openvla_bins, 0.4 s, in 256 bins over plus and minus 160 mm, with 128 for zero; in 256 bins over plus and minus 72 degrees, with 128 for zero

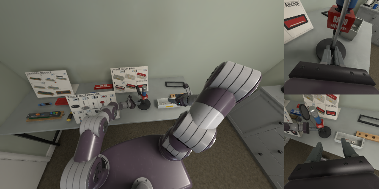R 232 27 706, -38 -4 92, 84 -43 33, 62. L -34 80 996, 76 -12 64, 54 66 -52, 13. Base. Camera 921, 0 -61 -79

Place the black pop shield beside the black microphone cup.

128 128 128 128 128 128 169 128 129 129 128 128 128 0 128 128 128
